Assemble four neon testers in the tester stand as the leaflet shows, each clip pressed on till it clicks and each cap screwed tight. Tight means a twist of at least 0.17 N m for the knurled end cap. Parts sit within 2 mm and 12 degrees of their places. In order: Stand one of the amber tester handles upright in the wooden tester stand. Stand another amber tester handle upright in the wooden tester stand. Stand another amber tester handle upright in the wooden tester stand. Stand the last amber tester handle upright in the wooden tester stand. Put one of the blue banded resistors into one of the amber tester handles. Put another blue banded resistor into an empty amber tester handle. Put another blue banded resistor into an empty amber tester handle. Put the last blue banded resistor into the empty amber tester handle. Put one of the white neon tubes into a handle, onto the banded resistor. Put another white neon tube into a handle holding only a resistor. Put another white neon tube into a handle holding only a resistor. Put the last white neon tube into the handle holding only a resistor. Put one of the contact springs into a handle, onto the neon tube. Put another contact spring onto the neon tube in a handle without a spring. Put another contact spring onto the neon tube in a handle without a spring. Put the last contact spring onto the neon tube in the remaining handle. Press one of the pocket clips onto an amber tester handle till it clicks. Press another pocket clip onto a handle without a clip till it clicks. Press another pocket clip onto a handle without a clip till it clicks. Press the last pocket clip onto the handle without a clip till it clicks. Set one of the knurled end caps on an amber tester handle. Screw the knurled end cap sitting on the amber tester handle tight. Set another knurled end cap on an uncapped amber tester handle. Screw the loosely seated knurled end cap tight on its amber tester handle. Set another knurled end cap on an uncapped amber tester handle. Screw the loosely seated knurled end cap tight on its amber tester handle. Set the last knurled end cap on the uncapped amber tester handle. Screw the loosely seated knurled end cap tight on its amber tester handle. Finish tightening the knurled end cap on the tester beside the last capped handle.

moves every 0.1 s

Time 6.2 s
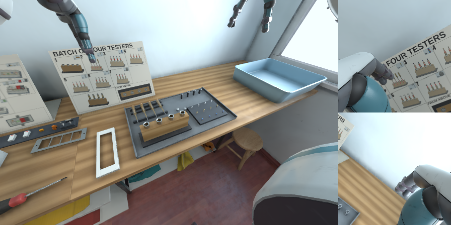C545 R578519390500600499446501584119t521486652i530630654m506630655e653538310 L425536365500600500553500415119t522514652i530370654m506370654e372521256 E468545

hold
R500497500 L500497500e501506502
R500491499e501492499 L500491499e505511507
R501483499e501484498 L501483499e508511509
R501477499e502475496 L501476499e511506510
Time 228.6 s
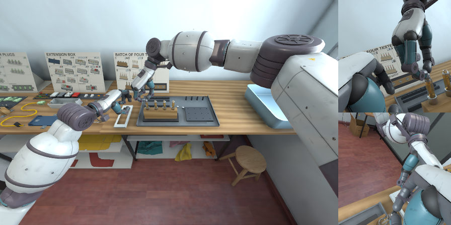C545 R467598369502600499413501451000t524542633i527569636m508556579e577531328 L446603365540580545493551414010t524464633i526420635m509446592e368625231 E500545

R501499501500551503500
R502499500501545503500e535465486
R501499500501540502500
R501499499501535502500e507449487
R500500499501530501500
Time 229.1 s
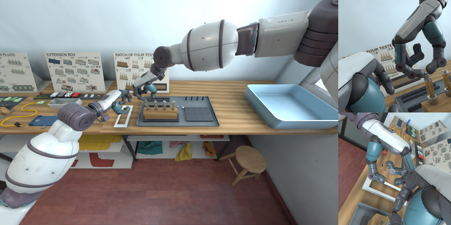C545 R467599370500600498401501516000t524542633i527569636m508556579e591512321 L446604366540580545493551414010t524464633i526420635m509446592e368626231 E500545

R500500499501527501500e482438486
R499500499501526500500
R499500498501525500500
R499500498501520500500
R499501498500515500500e446446479
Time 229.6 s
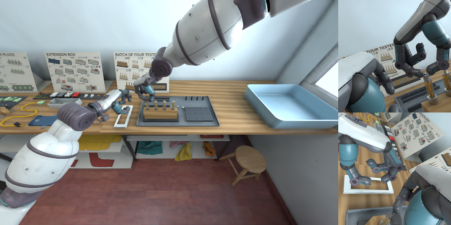C545 R468598370499600499419500558000t523542633i527569636m508556579e575480313 L446603366540580545493551414010t524464633i526420635m509446592e368626232 E500545

R500500499500513500500e444453478
R500500499500513499500e445460478
R500501498500513499500e460474484
R499501498500513499500e483490493
R499500499501513499500
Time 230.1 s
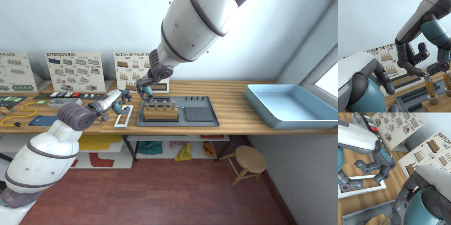C545 R469598370499600499434500575000t523542633i527569636m508556579e556465305 L446603366540580545493551414010t524464633i526420635m509446592e369625232 E500545

R499500499501513499500
R499500499500515500500
R499500498500528500500e500507505
R500500498500542499500e481502502
R499500498501550499500
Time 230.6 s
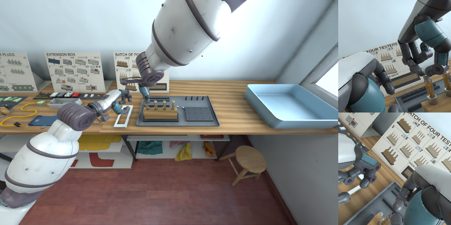C545 R469598370499600499477501597000t524542633i527569636m508556579e557468308 L446603365540580545493551414010t524464633i526420635m509446592e368625231 E500545

R499500498501552499500e470513509
R499500498501553499500e485534522
R499500498500554499500e493553532
R500500499499555498500e488558531
R499501499499555498500
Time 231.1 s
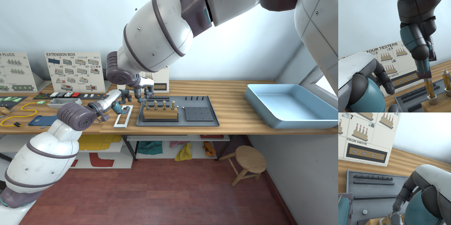C545 R469598369499600500557500582000t524542633i527570636m508556579e550485318 L446603365540580545493551414010t524464633i526420635m509446592e368625231 E500545

R498501498499554498500e472546518
R497500497500551498500e480554519
R500501498499546498500e488560519
R500502500499536499500e492552514
R500502500499526499500e496543510
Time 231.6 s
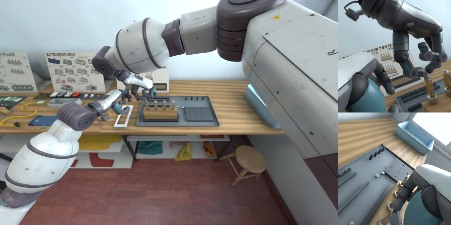C545 R469598368500600500599500514000t524543633i527570636m508556579e542510326 L446603365540580545493551414010t524464633i526420635m509446592e368625231 E500545

R500501499499517499500
R500500499500510499500
R500500500
Ri502492495
hold
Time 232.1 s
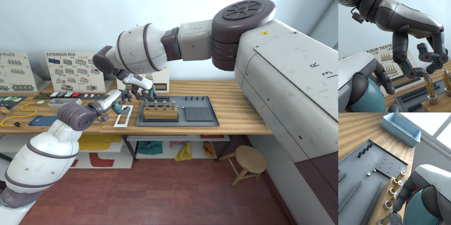C545 R469598368501600500600499497000t524543633i527570636m508556579e541517328 L446603365540580545493551414010t524464633i526420635m509446592e368625232 E500545

hold
hold
hold
R500500500500504500500t500503499i500496498e500508502
R500501500500506500500t500500499i500499500e500512502
R500501500500503500500t500499500i500501500
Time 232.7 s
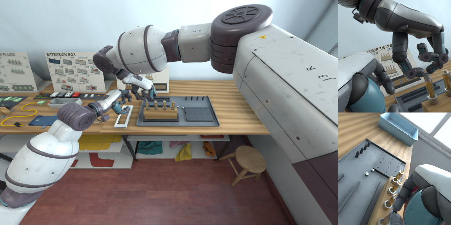C545 R469598368501600500600499493000t524542633i527570636m508556579e541519328 L446603366540580545493551414010t524464633i526420635m509446592e368626231 E500545

R500501500500495500500
R500500500500485500500t500499500i500502500e501481497
R501500500500475500500t500497500i499504500m500499502e504467494
R501498500500463500500t500496500i499505500e512463493
R501500500500453500500t500498500i499505499m500499507
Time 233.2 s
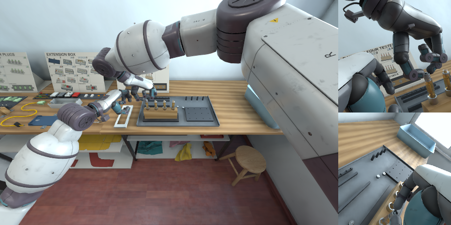C545 R469599368501600500598499517004t524540633i527573636m508555580e543510326 L446603365540580545493551414010t524464633i526420635m509446592e368626231 E500545

R502499501500446501500t500500501i500502499m500500507
R502500502500443501500t500502500m500500508
R502499502500441501500m500500506
R500499502500441501500t500501500m500500505e561494493
R499499501500441502500
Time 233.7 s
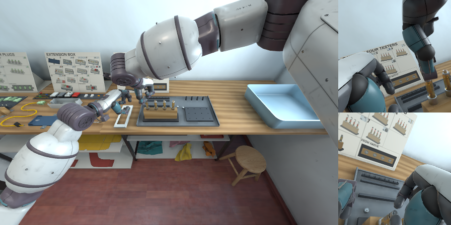C545 R469599369502600499532500595005t524540633i527576635m508554591e566503324 L446603365540580545493551414010t524464633i526420635m509446592e368625231 E500545

R499499501500442502500e561504490
R500499502500447502500
R500498502500452503500e544506490
R499500501499457503500
R499499502499463502500
